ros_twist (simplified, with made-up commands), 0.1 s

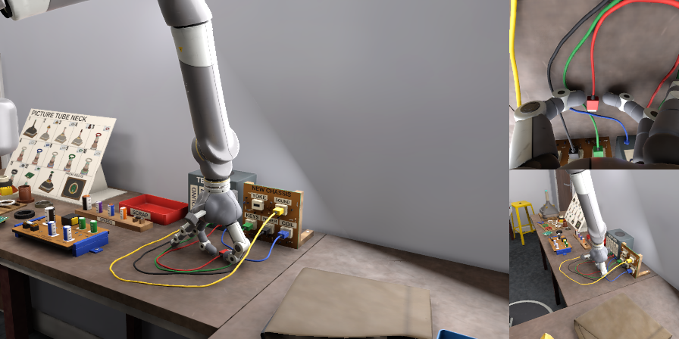R 599 -71 4, 11 4 -99, -7 100 3, 27, tips 0 -26 157, 30 125 157, 0 24 160, -30 125 157. Base. Camera -124 -789 465, 74 63 -23, 66 -75 3

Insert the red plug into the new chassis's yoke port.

twist: {linear: {x: 0.021, y: -0.002, z: 0.008}, angular: {x: 0.14, y: -0.02, z: 0.07}}
gripper: {position: 0.029}
thumb: {thumb_x: 0.000, thumb_y: 0.000, thumb_z: 0.000}
index: {index_x: 0.000, index_y: 0.000, index_z: 0.000}
middle: {middle_x: 0.000, middle_y: 0.000, middle_z: 0.000}
ring: {ring_x: 0.000, ring_y: 0.000, ring_z: 0.000}
cmd_vel: {linear: {x: 0.000, y: 0.000}, angular: {z: 0.00}}
